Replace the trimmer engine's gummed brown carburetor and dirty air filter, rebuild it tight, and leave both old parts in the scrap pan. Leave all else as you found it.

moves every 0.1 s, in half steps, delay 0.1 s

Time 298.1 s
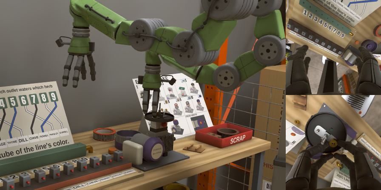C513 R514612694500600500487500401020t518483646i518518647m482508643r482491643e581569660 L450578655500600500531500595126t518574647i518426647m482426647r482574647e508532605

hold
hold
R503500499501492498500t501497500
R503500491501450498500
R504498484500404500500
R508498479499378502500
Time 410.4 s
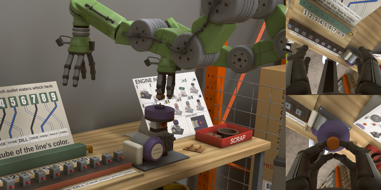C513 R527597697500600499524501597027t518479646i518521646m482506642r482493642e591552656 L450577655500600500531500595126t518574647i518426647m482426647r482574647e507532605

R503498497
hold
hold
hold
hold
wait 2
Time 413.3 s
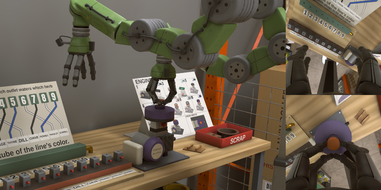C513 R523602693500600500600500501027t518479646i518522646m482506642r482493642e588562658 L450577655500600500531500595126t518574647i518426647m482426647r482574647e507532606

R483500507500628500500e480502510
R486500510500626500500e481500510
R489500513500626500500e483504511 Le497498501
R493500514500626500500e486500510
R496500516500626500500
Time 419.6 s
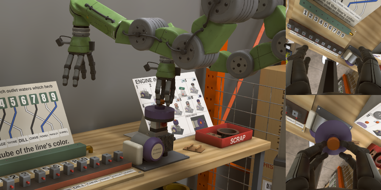C513 R527602697500600499526501597031t519477647i518524647m482523646r482478646e591557657 L450577655500600500531500595126t518574647i518426647m482426647r482574647e507531605

R493498485500594500500t500507498i500491497m500493498r500507498
R489498483500622500500t500513496i500483494m500486495r500514495
R488498485500626500500t500515494i500479492m500483493r500518492
R485498488500626500500t500513495m500488495r500512494e486510503
R484498492501626498500t500515495i500478493m500493498r500508498e485496505 Le497508503
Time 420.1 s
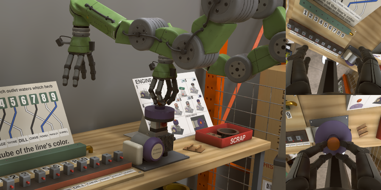C513 R525602694499600499590501544027t518479646i518522646m482508641r482494641e589562657 L450577655500600500531500595126t518574647i518426647m482426647r482574647e507531605

R482496496501626498500i500478492r500504499e483494507
R483496500502626501500e482500508
R483496505502626501500e481500510
R487496508500626500500t500513495i500480493m500497499r500503499e481498510
R488496510500626500500t500512496i500482494m500499500r500501500e481502512 Le497496501
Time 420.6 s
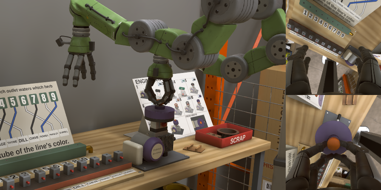C513 R521602694500600500585500448027t518479646i518522646m482507642r482494641e586561658 L450577655500600500531500595126t518574647i518426647m482426647r482574647e507533606

R491498512500626500500t500510497i500484495m500501501r500499501e483500511
R495498515500626500500i500485496m500502501r500498501e487498508
R499496515500626500500t500509497i500487496m500503501r500497501e488500510 Le497496501
R503496516500628500500t500507498i500489497m500504501r500496501e493500508
R507498515500626500500t500507498i500490497m500505501r500495501e495502507 Le497496501
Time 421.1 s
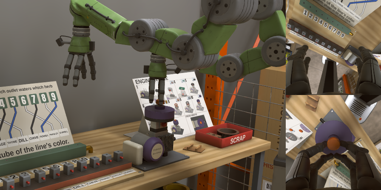C513 R519602699500600500480500402028t518478647i518522647m482510643r482492643e583562661 L450577655500600500531500595126t518574647i518426647m482426647r482574647e507532605

R512498513501626498500t500508498i500489497m500502501r500498501e499498504
R515498512501626498500t500511496i500485495m500497499r500503499e502498501
R516498508500626500500t500515495i500480493m500491497r500509497e507496498
R518498504502626501500e509500499
R520498499500626500500t500513496i500483494m500496499r500503499e510502495
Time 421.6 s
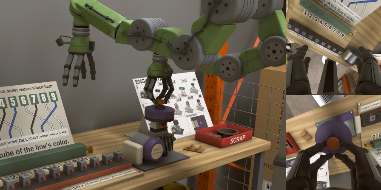C513 R521602702500600500407500464027t518478647i518521647m482509643r482492643e583561662 L450577655500600500531500595126t518574647i518426647m482426647r482574647e507531605

R521498495500628500500t500510497i500487496m500502501r500498501e510502495
R518498492500628500500t500508498i500490497m500505502r500495502e513500494
R517498487500626500500t500507498i500492498m500507502r500494502e512502491
R514498484500626500500t501506498i500494498m500507502r500493502e510508491
R511498483500618500500t501505498i500495498m500506501r500494501
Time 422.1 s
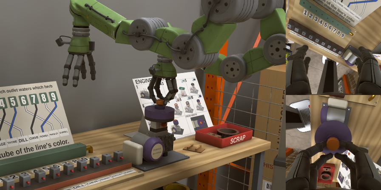C513 R526602701500600499427500568028t518478647i518522647m482511644r482490644e587562660 L450577655500600500531500595126t518574647i518426647m482426647r482574647e507531605

R507498488500578500500t500506498i500493497m500502500r500498500
Rt500510497i500487496m500495499r500504499
Rt500514495i500480493m500488496r500512496
Rt500516494i500478492m500487495r500513495
hold
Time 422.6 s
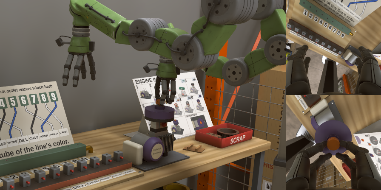C513 R527602699500600499475501597027t518479647i518521647m482509643r482493643e588564659 L450577655500600500531500595126t518574647i518426647m482426647r482574647e507531605

Rt500513496i500482494m500498499r500502499
Rt500511496i500486495m500501500r500499500
R503494499t500509497i500488496m500504501r500497501
Rt500508498i500489497m500504502r500496502
Rt500509497i500487496m500502501r500498501
Rt500512496i500484495m500497499r500502499
Rt500512496i500485495m500497499r500502499
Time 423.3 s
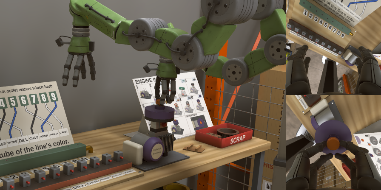C513 R527602699500600499475501597028t518478647i518522647m482511643r482491643e588564659 L450577655500600500531500595126t518574647i518426647m482426647r482574647e507531605

Rt500506499i500493498m500499500r500501500
Rt500499500i500501500m500502501r500498501
Rt500499500m500503501r500497501
Rt500498500i500502500m500504501r500497501
Rt500498499m500504500r500496500
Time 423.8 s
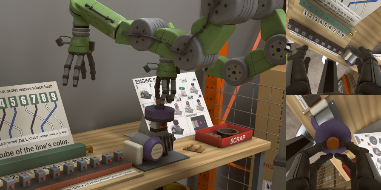C513 R527602699500600500475500597032t518476648i518524647m482511644r482490643e588564659 L450577655500600500531500595126t518574647i518426647m482426647r482574647e507531605

Rt500498499i500502499m500504500r500496500
Rt500496500i500505500m500511502r500488502
Rt500498500i500503500m500512503r500487503
Rm500510502r500489502
Rm500506501r500493501
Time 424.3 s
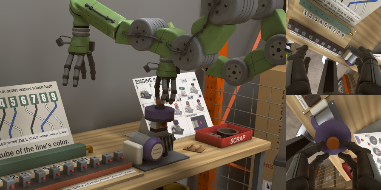C513 R527602699500600499475500597039t518472647i518527647m482522646r482478646e588564659 L450577655500600500531500595126t518574647i518426647m482426647r482574647e507531605

R500498500500474500500r500496501
R497498508500426500500
R493500512500390500500
R487500512500376500500
R484498509502374501500
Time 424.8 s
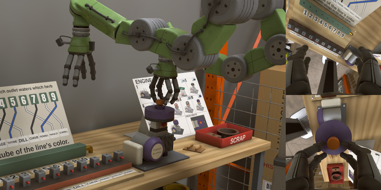C513 R526602701500600499428501569039t518473647i518527647m482526646r482473647e588561659 L450577655500600500531500595126t518574647i518426647m482426647r482574647e507531605

R483498505502374501500
R485498501500376500500
R484498496500376500500
R484498492500374500500e488492504 Le497498501
R485498488499374502500e490496503
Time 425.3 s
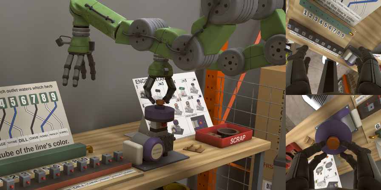C513 R522602702501600500406501466039t518473647i518527647m482526646r482473647e585556661 L450577655500600500531500595126t518574647i518426647m482426647r482574647e507531605

R488498485499374502500e494498500
R490498481500374500500e494500498
R495500479500374500500e497508497 Le497498501
R499498480500376500500e501506496 Le497506503
R503498480500374500500e507502492
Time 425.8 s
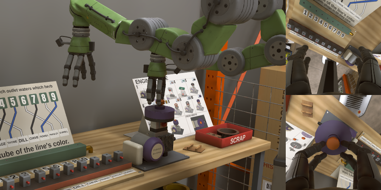C513 R519602698500600500489500401039t518473647i518527647m482526646r482473647e584556660 L450578655500600500531500595126t518574647i518426647m482426647r482574647e508531605

R506498479500374500500
R511498481500374500500
R514498484500374500500
R517498487499374502500
R518498492499374502500
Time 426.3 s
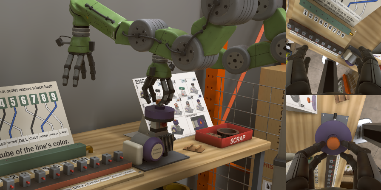C513 R521602694500600500585500447039t518473647i518527647m482526646r482473647e587553658 L450577655500600500531500595126t518574647i518426647m482426647r482574647e507532605

R521500495500374500500
R522500499500374500500
R520500503500376500500
R519498507500376500500
R516498510500374500500t500505500i500494500m500496501r500505500
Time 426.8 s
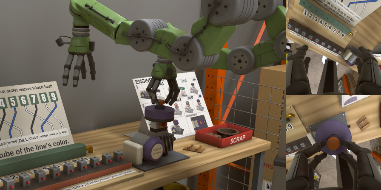C513 R526602694500600499579501561039t518473647i518527647m482526646r482473647e591554656 L450577655500600500531500595126t518574647i518426647m482426647r482574647e507532605

R512498513500374500500
R509498512500400500500t500506500i500494500m500495500r500505500
R504498506500448500500t500501499i500497499m500498499r500502499
R501498496500510500500t500506498i500490497m500492497r500508498
R496500488502572501500t500512496i500483494m500485495r500515495
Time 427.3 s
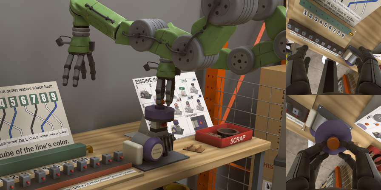C513 R527602697500600499525501597031t518476647i518523647m482521646r482479646e591554656 L450577655500600500531500595126t518574647i518426647m482426647r482574647e507532605

R492498482502612501500t500515495i500479492m500482493r500518493
R489498483500626500500m500487495r500512495
R486496486500626500500t500515495i500478492m500492497r500508497
R484496490500626500500m500495499r500505499
R483496494500626500500
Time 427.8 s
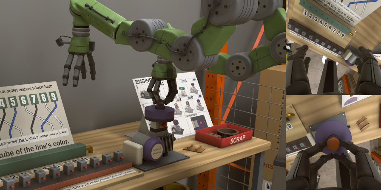C513 R524602694500600500597500522028t518478646i518522647m482506641r482494641e589561657 L450577655500600500531500595126t518574647i518426647m482426647r482574647e507532605

R484496498500626500500e480504510
R482496502500626500500e480494510
R485496507500626500500e480494510
R488496510502626501500t500513496i500479493m500497499r500503499e481500512
R489496513503626499500t500512496i500481493m500499499r500501499
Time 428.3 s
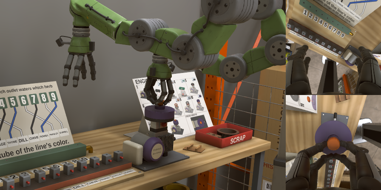C513 R520602695500600500571500430028t518479646i518522647m482506642r482494642e586561659 L450577655500600500531500595126t518574647i518426647m482426647r482574647e507532605

R493496514500626500500t500511496i500482494r500500499e484500509
R498496516500626500500t500510497i500484495m500501501r500498501e488494509
R503496516500626500500i500485495m500502501e493494508
R505498515501626498500t500511496i500483494m500500501r500501500e493498508
R510498514500626500500r500501500e496498505
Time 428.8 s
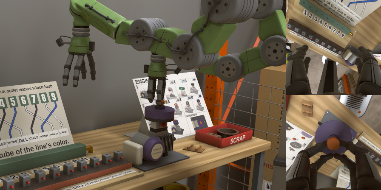C513 R519602699500600500469500405028t518478647i518522647m482508643r482492643e583561661 L450577655500600500531500595126t518574647i518426647m482426647r482574647e507532605

R512496513502626501500t501510497i500485495m500501500r500499500e501500504
R516496508502626501500i500486496e504500501
R518496504500626500500t500509497i500487496m500502500r500498500e504500499
R521498501500626500500e507498498
R520498499500626500500e509498499
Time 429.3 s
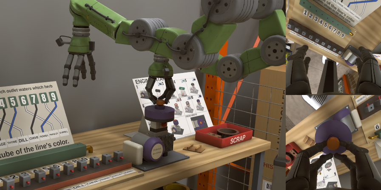C513 R522602702500600500401500486029t518478647i518522647m482509643r482491643e584562661 L450577655500600500531500595126t518574647i518426647m482426647r482574647e507532605

R519496494500626500500t500512496i500483494m500497499r500503499e510498495
R519498490500626500500t500515494i500480492m500493497r500507497e510500495
R516498486500626500500t500516494i500479492m500493497r500507497e511504493
R512496483500626500500e509508493
R510496484500600500500t500514495i500480493m500497499r500503499
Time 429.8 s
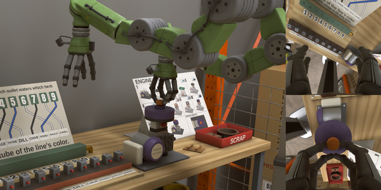C513 R527602700500600500453500588027t518478647i518521647m482506642r482493642e588563659 L450577655500600500531500595126t518574647i518426647m482426647r482574647e507532605

R505496491500552500500
Ri500481493m500498499r500502499
Rt500513496i500482494
R503496499499500502500i500483494m500499499r500501500
hold
